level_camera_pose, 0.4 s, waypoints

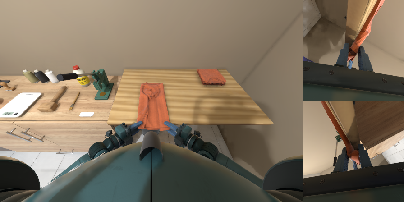R 80 485 252, -71 21 67, 0 95 -31, 24. L -60 480 251, 70 23 67, 1 -95 31, 22. Base. Head 0 49. Camera 1279, 0 75 66, 100 0 0
R520621313429521567500595469024 L485620313570523567501405531022 B500500500 E500500

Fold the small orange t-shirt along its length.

R520621312429521567500595469009 L485621312570523567501405531010
